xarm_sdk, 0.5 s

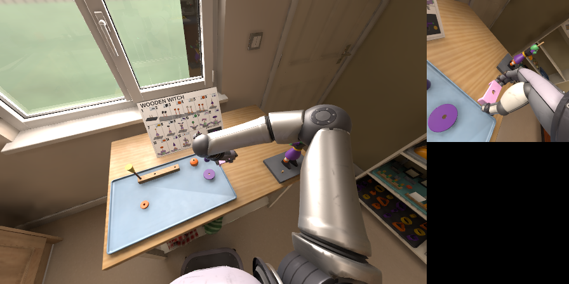R 462 -103 147, 8 2 -100, 27 -96 0, 48, tips 13 7 104, 20 67 106, 6 68 105, -9 35 48. Base. Head -7 49. Camera 129 -11 658, 66 -8 -75, -13 -99 0
arm.set_servo_cartesian([462.3, -103.0, 147.2, 179.9, -4.9, 15.7])
arm.set_gripper_position(504)
arm.move_thumb(12.7, 7.0, 104.5)
arm.move_index(19.5, 67.3, 105.6)
arm.move_middle(5.6, 67.6, 105.1)
arm.move_ring(-8.6, 35.2, 48.1)
base.move(0.0, 0.0, 0.0)
head.move(-7.4, 48.6)

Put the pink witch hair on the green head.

arm.set_servo_cartesian([470.9, -233.3, 209.5, 179.7, -4.7, 15.6])
arm.set_gripper_position(347)
arm.move_thumb(13.5, 16.9, 103.8)
arm.move_index(19.3, 62.5, 105.1)
arm.move_middle(5.5, 64.1, 104.4)
arm.move_ring(-8.5, 35.8, 47.4)
base.move(0.1, -0.1, 0.0)
